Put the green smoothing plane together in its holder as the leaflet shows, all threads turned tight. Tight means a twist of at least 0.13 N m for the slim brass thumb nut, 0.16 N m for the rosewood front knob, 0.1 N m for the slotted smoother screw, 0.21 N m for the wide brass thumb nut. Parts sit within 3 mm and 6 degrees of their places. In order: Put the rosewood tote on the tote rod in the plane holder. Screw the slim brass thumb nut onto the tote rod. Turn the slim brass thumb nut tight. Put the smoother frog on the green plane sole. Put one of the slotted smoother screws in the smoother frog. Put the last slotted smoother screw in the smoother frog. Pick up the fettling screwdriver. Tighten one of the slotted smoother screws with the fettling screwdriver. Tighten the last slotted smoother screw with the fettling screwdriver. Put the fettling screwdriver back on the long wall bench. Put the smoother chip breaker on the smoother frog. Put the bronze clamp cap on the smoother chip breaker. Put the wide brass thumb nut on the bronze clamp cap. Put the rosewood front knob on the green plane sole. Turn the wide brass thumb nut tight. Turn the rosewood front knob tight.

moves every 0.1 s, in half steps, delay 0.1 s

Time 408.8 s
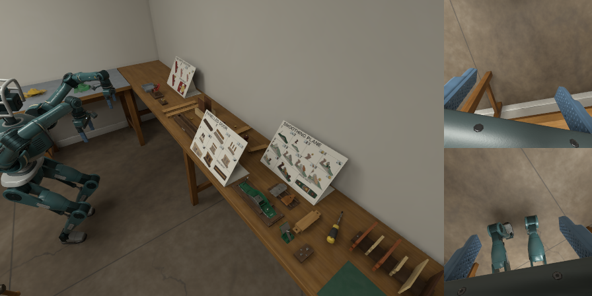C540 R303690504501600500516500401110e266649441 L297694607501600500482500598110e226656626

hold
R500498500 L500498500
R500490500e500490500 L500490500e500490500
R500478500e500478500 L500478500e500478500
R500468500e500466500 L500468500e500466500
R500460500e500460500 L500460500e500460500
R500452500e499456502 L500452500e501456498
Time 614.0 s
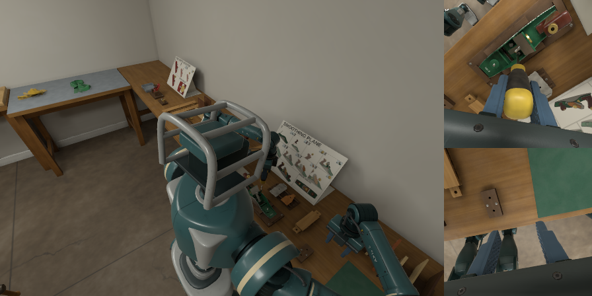C540 R602690339500600500557500418050e598644265 L551691428500600500523500597029e488637470

L500500500500386500500
L497500501500382500500
L497500501500382500500
L497500501500382500500e498492499
L497500501500382500500
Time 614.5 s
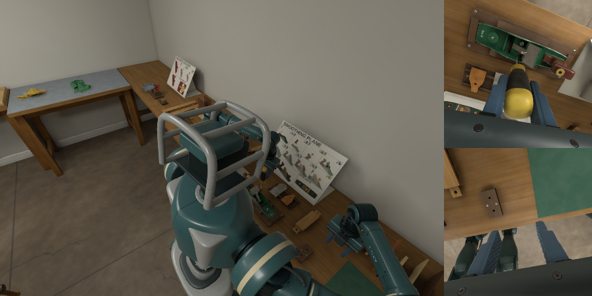C540 R602690339500600500557500418050e598644265 L550691428500600500425499566029e488635470

L500500500501382498500
L498500499501382498500
L499500497500382500500e501490498
L499500497500382500500
L501500498500382500500
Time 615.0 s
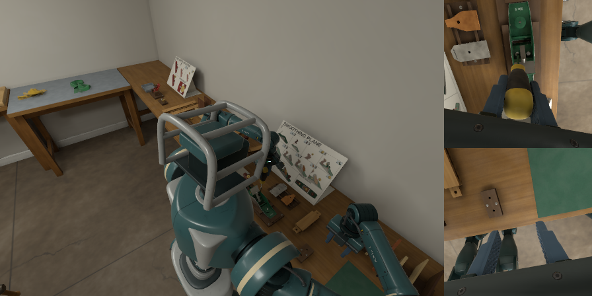C540 R602690339500600500557500418050e598644265 L550692428500600500408500462029e488633470

L501500498500380500500
L501500498500388500500e503488497
L501502498500426500500
L501502498500468500500
L499502502500490500500
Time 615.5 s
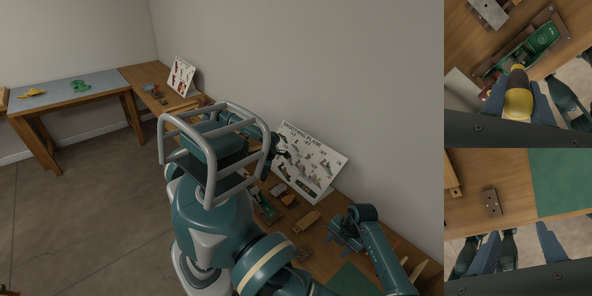C540 R602690339500600500557500418050e598644265 L550692428499600500472500404029e488631470

L500500506
L500500506
L500500506
L500500500
L499500496
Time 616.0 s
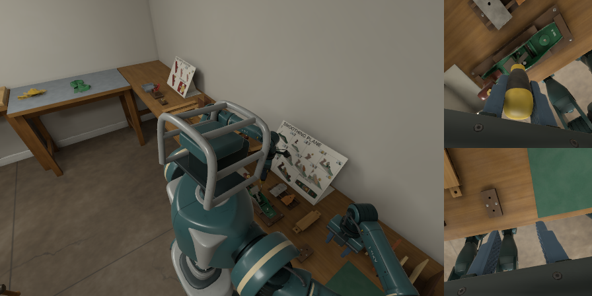C540 R602690339500600500557500418050e598644265 L550692429499600499474499403029e488632470

L499500491503500499500
L499500491
L501502496498504499500
L501504503497510501500
L501504504
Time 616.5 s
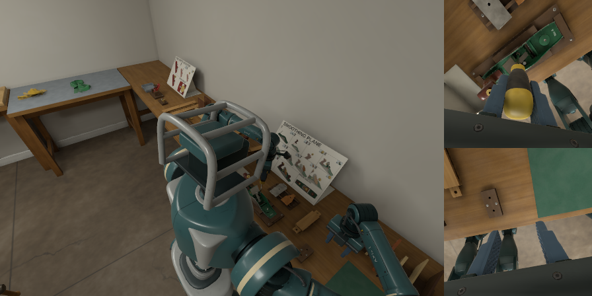C540 R602690339500600500557500418050e598644265 L550692428500600502472501404029e489631470

hold
hold
hold
L500500500500526500500
L500500500500550500500
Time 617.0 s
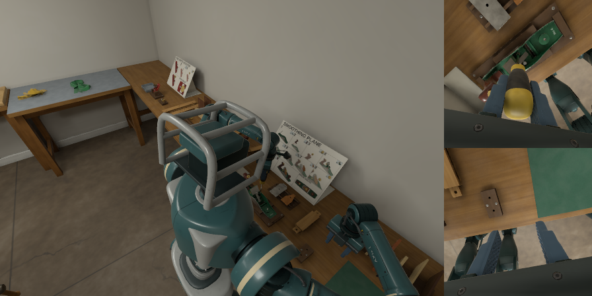C540 R602690339500600500557500418050e598644265 L550693428500600500468500405029e488632470

L500500500500558500500
L502500501500562500500
L502500501499584502500
L502500501499606502500e499504502
L500500500500616500500
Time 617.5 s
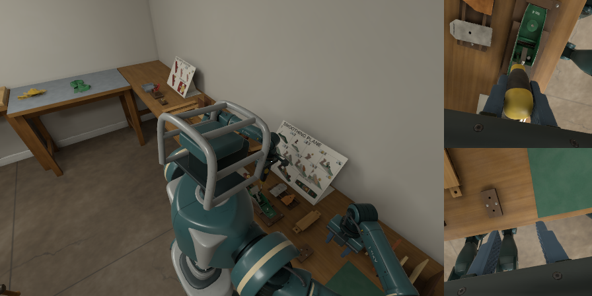C540 R602690339500600500557500418050e598644265 L550693429499600501415500447029e488633470

L500500500498618499500
L502500501499618502500e500500500
L503500499499618502500
L501500498500618500500
L501500498500618500500
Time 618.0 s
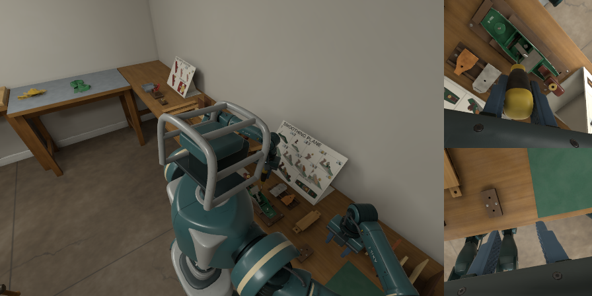C540 R602690339500600500557500418050e598644265 L550693428500600501415499552029e489634470

L500500500498618499500e497506501
L503500499497618501500
L501500498500618500500
L501500498500612500500e500500500
L500496500498570499500
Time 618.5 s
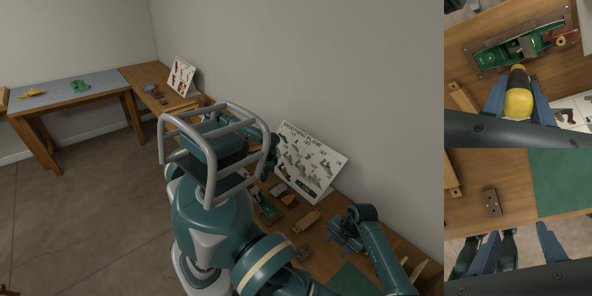C540 R602690339500600500557500418050e598644265 L550693428500600501509499600029e489636470

L500490500498516499500
L500490500500454500500
L500496500500406500500
L500500500500386500500
L499500502500382500500e501490498
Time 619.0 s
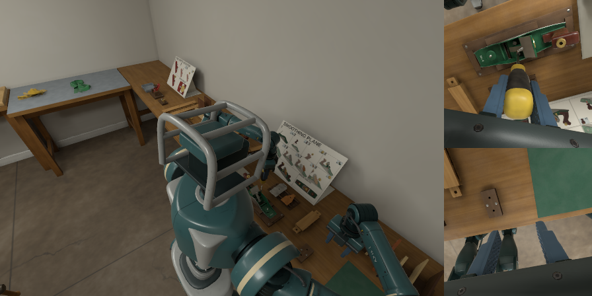C540 R602690339500600500557500418050e598644265 L551691428500600501482500598029e488635470

L497500501500382500500
L497500501500382500500
L497500501500382500500
L498500499501382498500e498490499
L499500497501382498500
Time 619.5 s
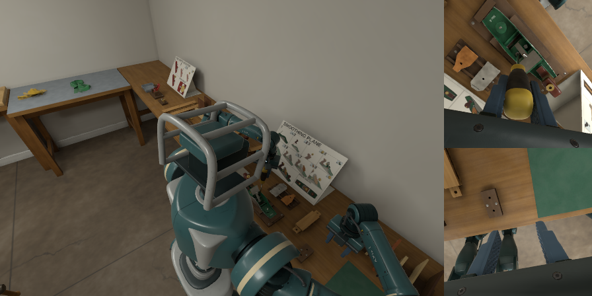C540 R602690339500600500557500418050e598644265 L550692429500600500404500527029e488634470

L499500497500382500500
L499500497500382500500
L501500498500382500500e501490498
L501500498500382500500
L501500498500388500500
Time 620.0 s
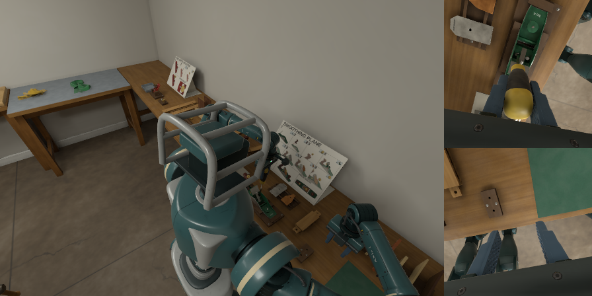C540 R602690339500600500557500418050e598644265 L550692428499600500433500425029e488632470

L501502498501426498500
L500502500501468498500
L499502502500490500500
L501500504
L502500507
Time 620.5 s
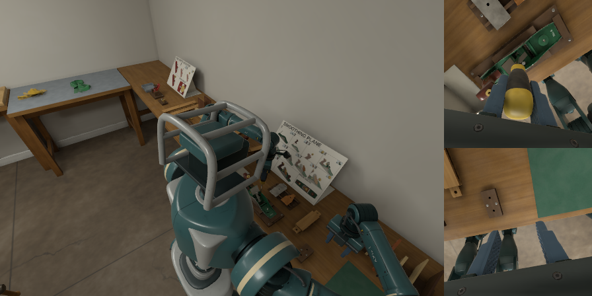C540 R602690339500600500557500418050e598644265 L550692428500600500474500403029e488632470

L500500506
L499500502
L499500496
L500500489
L500502489
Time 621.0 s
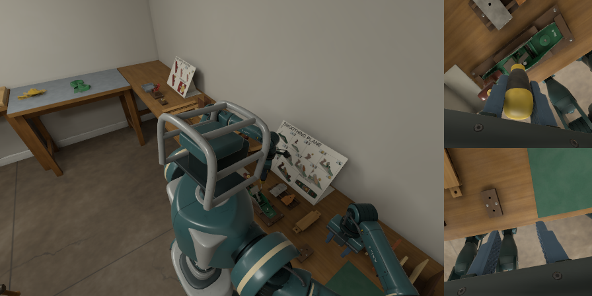C540 R602690339500600500557500418050e598644265 L550692428500600501474501403029e488632470

L499502496500504500500
L499504504497508501500
L501504504496506501500
hold
L500502500
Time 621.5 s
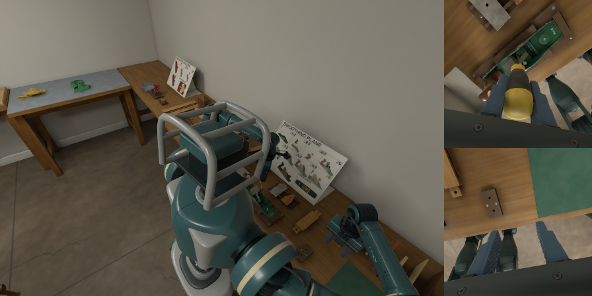C540 R602690339500600500557500418050e598644265 L550693428499600500470500405029e488632470

hold
L500502500500504500500
L500500500500526500500
L500500500500548500500e500498500
L500500500500556500500
L502500501500562500500
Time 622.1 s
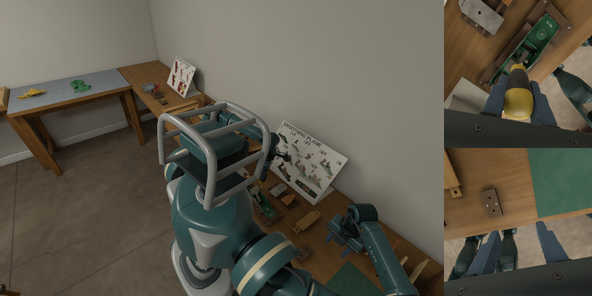C540 R602690339500600500557500418050e598644265 L550693428500600501448501415029e488632470

L502500501497584501500
L502500501497606501500e500504500
L500500500498616499500
L501500498500618500500
L503500499500618500500
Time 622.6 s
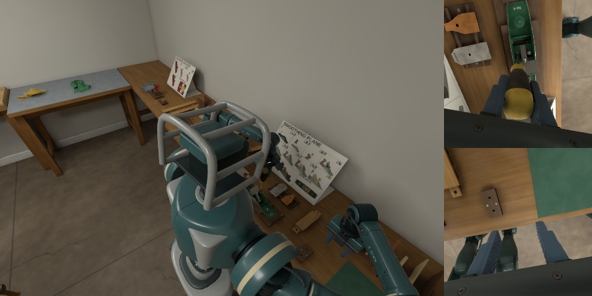C540 R602690339500600500557500418050e598644265 L550693429500600501401500488029e488633470

L502500501497618501500e500502500
L502500501497618501500
L501500498498618499500
L501500498500618500500
L501500498500618500500e503502499
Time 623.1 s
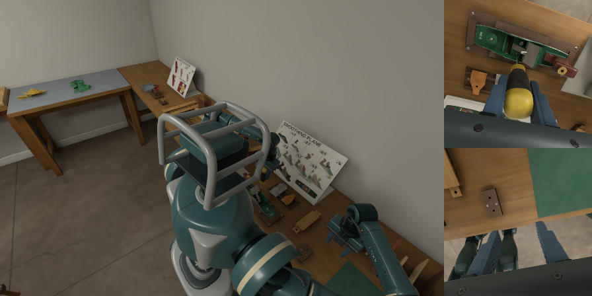C540 R602690339500600500557500418050e598644265 L550693429500600501446499584029e488635470

L501500498500620500500
L501500498500612500500
L500496500498568499500
L500490500498516499500
L500490500500454500500
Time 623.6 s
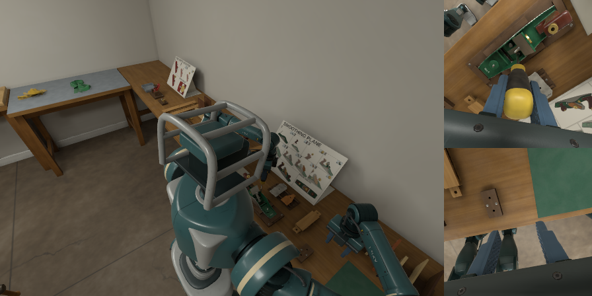C540 R602690339500600500557500418050e598644265 L550692428501600500529499596029e488636470

L500496500500406500500e503488497
L499500502500386500500
L499500502500382500500
L497500501500382500500
L498500499500382500500e498488499
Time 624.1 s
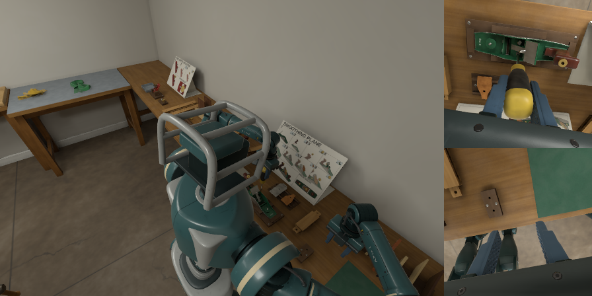C540 R602690339500600500557500418050e598644265 L550692429500600501442499581029e488634470

L498500499501382498500
L498500499501382498500
L498500499500382500500
L498500499500382500500
L499500497500382500500e501490498
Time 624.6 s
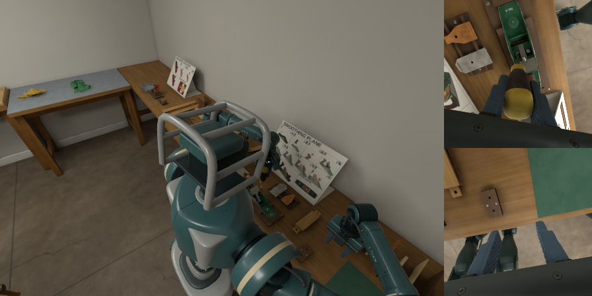C540 R602690339500600500557500418050e598644265 L550692428499600501401499483029e488633470

L501500498501382498500
L501500498501380498500
L501500498500388500500
L501502498500426500500e503490497
L501502498500468500500
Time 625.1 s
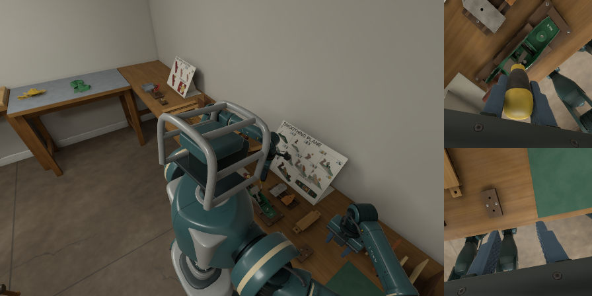C540 R602690339500600500557500418050e598644265 L550692428499600500467500406029e488631470

L499502502500490500500
L500500506
L501500509
hold
L500500500
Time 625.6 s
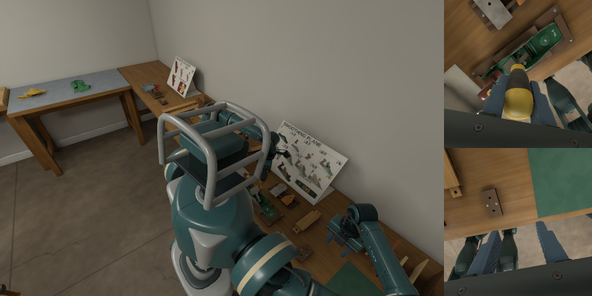C540 R602690339500600500557500418050e598644265 L550692429499600500474500403029e488630470

L499500496
L499500491
L499502491
L499502497498504499500
L499504502497508501500
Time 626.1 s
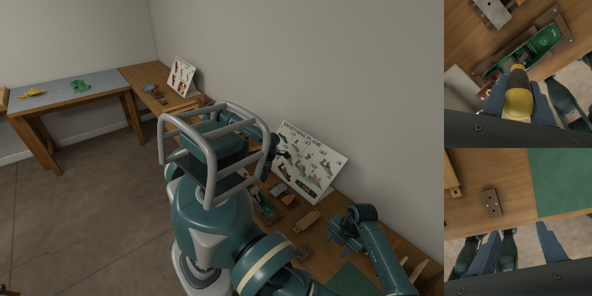C540 R602690339500600500557500418050e598644265 L550692428500600502474501403029e489630469

L501504503497506501500
hold
L500502500
hold
L500502500498506499500
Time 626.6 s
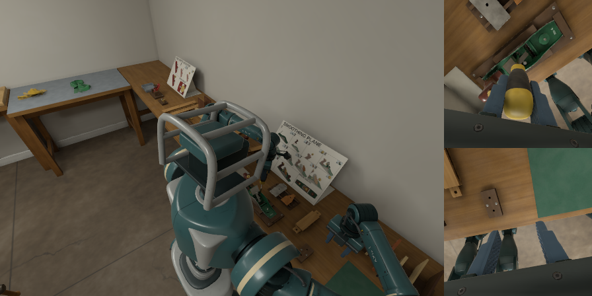C540 R602690339500600500557500418050e598644265 L550693428499600501471500404029e489631470

L500500500498538499500
L500500500498572499500
L502500501498588499500
L502500501498590499500
L502500501500588500500e500500500
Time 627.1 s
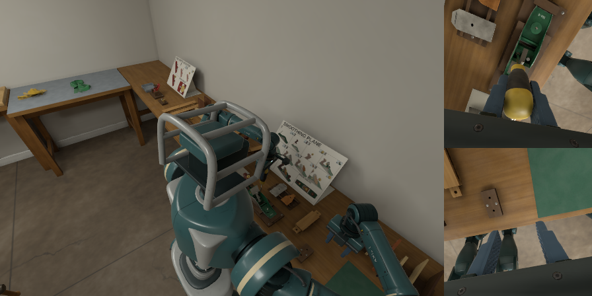C540 R602690339500600500557500418050e598644265 L550693429499600501426500433029e488632470

L501500498500588500500
L503500499500590500500
L502500501498584499500
L502500501498554499500
hold
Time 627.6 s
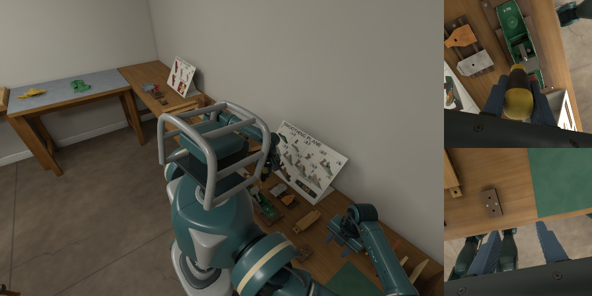C540 R602690339500600500557500418050e598644265 L550693429500600501400500504029e488633470

hold
hold
hold
L500498500500496500500
L500496500500492500500
L498488499
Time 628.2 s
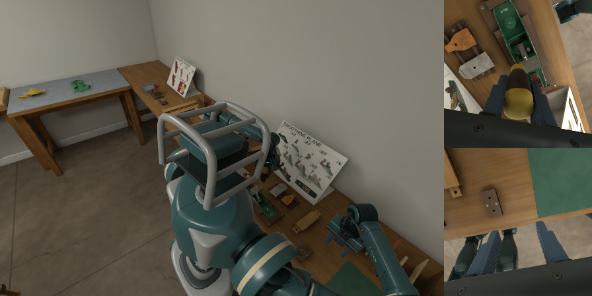C540 R602690339500600500557500418050e598644265 L550693429499600501400499506029e489633470

L499478497498504499500
L503468492500538500500
L505460487500576500500e511482493
L498468476500596500500e511484493
L485482471500602500500e506492496
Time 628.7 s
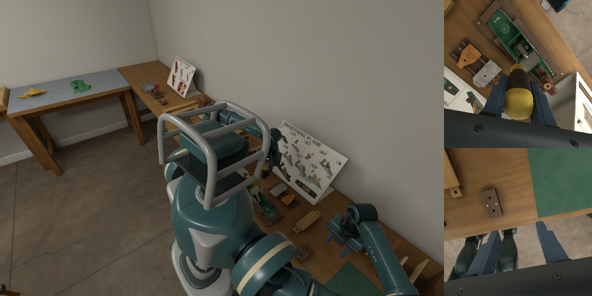C540 R602690339500600500557500418050e598644265 L551685426500600501409500542029e489631469

L473492486500596500500
L469498504499582502500
L480500508499548502500
L493500502500516500500
hold
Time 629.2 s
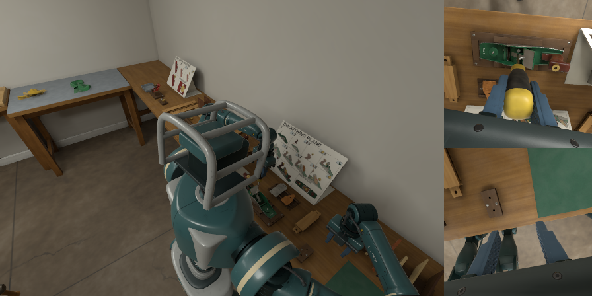C540 R602690339500600500557500418050e598644265 L545684424500600500456500590029e486631470

hold
L500502500500452500500
L500506500500404500500
L498506499500388500500e498492499
L498506499500386500500
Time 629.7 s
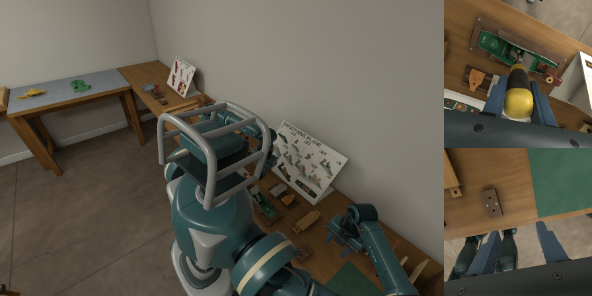C540 R602690339500600500557500418050e598644265 L545685424500600501421499561029e486631470

L498504499501386498500
L498506499501386498500e496488499
L498506499501386498500
L498504499500386500500
L498506499498386499500
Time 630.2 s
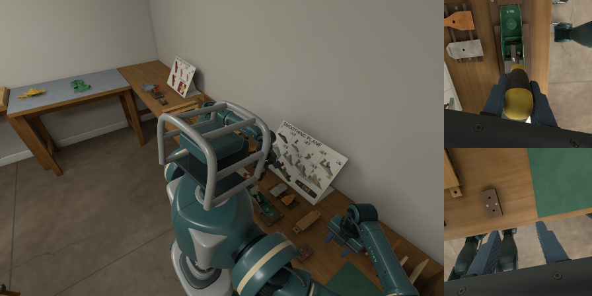C540 R602690339500600500557500418050e598644265 L544686424500600501409500459029e486629470

L498506499500384500500e498490499
L498506499500384500500
L499504497501386498500
L498508499500388500500e499490497
L498510499500398500500
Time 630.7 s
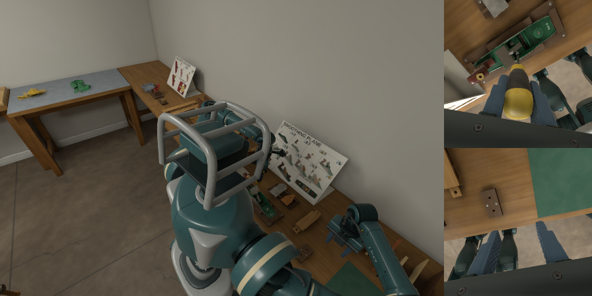C540 R602690339500600500557500418050e598644265 L544688424500600500494500400029e485627470

L498512499500436500500
L500516500
L500516500
L500512500
L500508500
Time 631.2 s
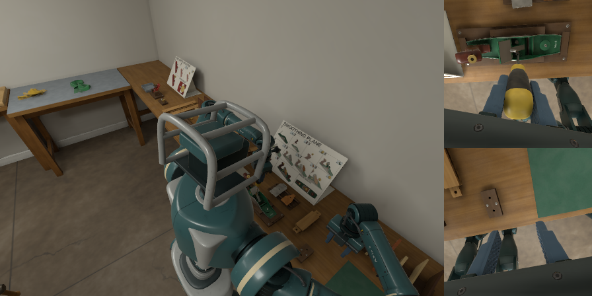C540 R602690339500600500557500418050e598644265 L544691424500600500532500405029e485627470

L500508500500500500500
hold
hold
L503502503499500504500
L507496505495494507500
L509496505495462509500
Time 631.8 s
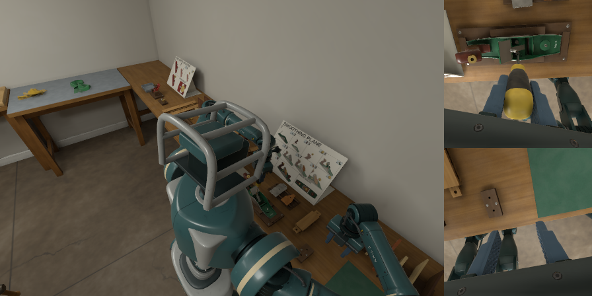C540 R602690339500600500557500418050e598644265 L544691424498600499533500406029e486627470

L509498505495434507500
L505500504497450503500
L501500503500482500500
hold
L501498498500500500500
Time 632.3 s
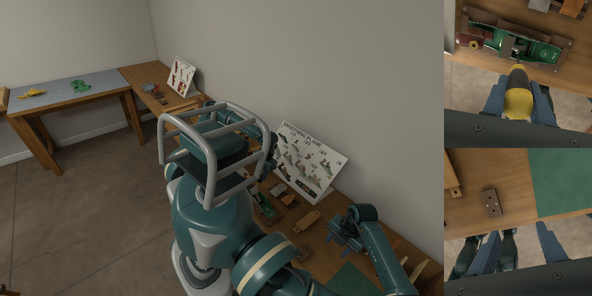C540 R602690339500600500557500418050e598644265 L546691425495600495563499422029e487627470

hold
hold
L502502501
hold
L499502502
L497500503
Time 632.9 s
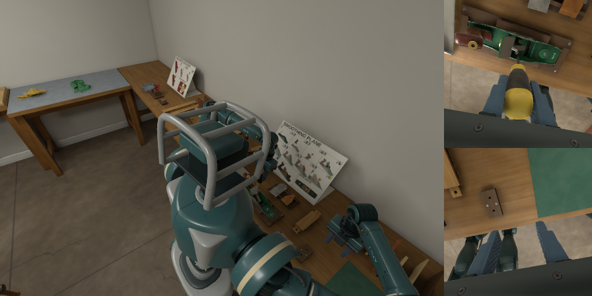C540 R602690339500600500557500418050e598644265 L546691425495600495563499422029e487627469

L496500505
L494500504
L494500504
hold
L499500502
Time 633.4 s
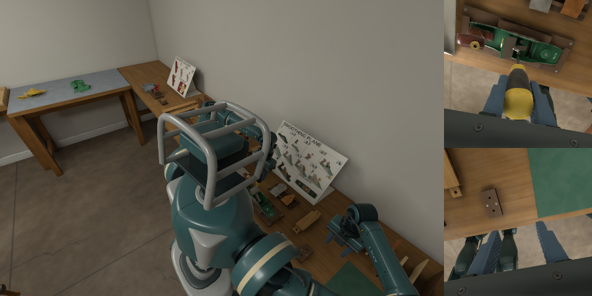C540 R602690339500600500557500418050e598644265 L545691426496600494563498422029e485628470

L503502497
L506502494
L506502494
L509502493
L507502492499500497500
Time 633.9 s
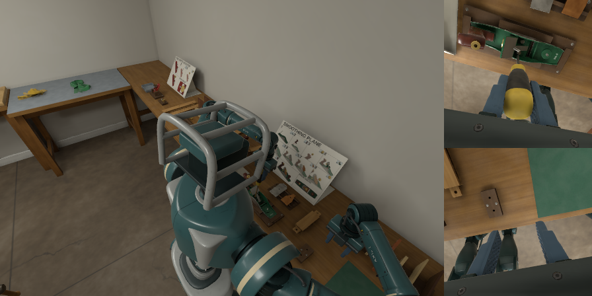C540 R602690339500600500557500418050e598644265 L545691425494600496563501422029e487627469

L499502496501500496500
L492502497503500492500e483494505
L490502499503500491500e482492504
L491502501505500491500
L496504501506500496500
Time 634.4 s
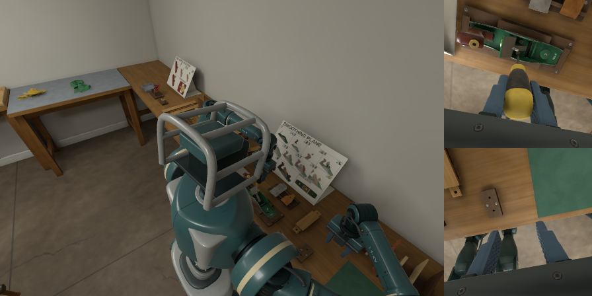C540 R602690339500600500557500418050e598644265 L544691424498600498563500422029e486626469

L502506501
hold
hold
hold
L505500504499500502500
